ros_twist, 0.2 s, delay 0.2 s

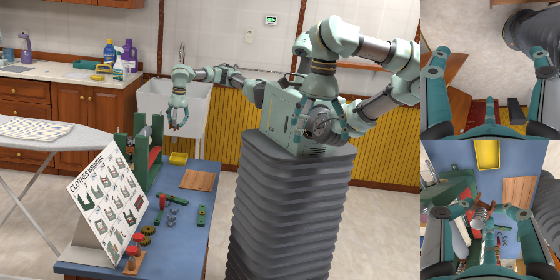R 331 -501 241, 1 -1 -100, -45 89 -1, 34, tips 0 -41 149, 15 8 146, -15 8 146. L 271 408 528, 0 0 -100, 0 -100 0, 142, tips 0 82 147, 71 -41 147, -71 -41 147. Base. Camera 898 1199 840, -38 -86 -35, -92 37 9

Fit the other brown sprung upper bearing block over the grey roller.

right_twist: {linear: {x: 0.127, y: -0.093, z: 0.125}, angular: {x: -0.02, y: 0.03, z: -1.14}}
right_gripper: {position: 0.020}
right_thumb: {thumb_x: 0.000, thumb_y: 0.000, thumb_z: 0.000}
right_index: {index_x: 0.000, index_y: 0.000, index_z: 0.000}
right_middle: {middle_x: 0.000, middle_y: 0.000, middle_z: 0.000}
left_twist: {linear: {x: 0.000, y: 0.000, z: 0.000}, angular: {x: 0.00, y: 0.00, z: 0.00}}
left_gripper: {position: 0.142}
left_thumb: {thumb_x: 0.000, thumb_y: 0.000, thumb_z: 0.000}
left_index: {index_x: 0.000, index_y: 0.000, index_z: 0.000}
left_middle: {middle_x: 0.000, middle_y: 0.000, middle_z: 0.000}
cmd_vel: {linear: {x: 0.000, y: 0.000}, angular: {z: 0.00}}
